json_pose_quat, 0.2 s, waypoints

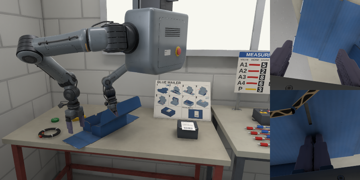R 402 -133 19, -34 -3 -94, 8 -100 0, 7. L 377 228 94, -2 -5 -100, 17 -98 4, 79. Base. Camera -551 823 599, 62 -74 -26, -77 -64 0
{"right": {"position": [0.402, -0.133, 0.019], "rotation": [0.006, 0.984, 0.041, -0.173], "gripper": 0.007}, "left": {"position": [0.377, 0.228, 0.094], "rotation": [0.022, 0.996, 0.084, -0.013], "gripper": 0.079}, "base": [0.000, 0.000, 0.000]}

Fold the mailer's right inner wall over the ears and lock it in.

{"right": {"position": [0.395, -0.135, 0.003], "rotation": [0.007, 0.984, 0.041, -0.173], "gripper": 0.006}, "left": {"position": [0.377, 0.240, 0.049], "rotation": [0.026, 0.999, 0.027, 0.001], "gripper": 0.090}}
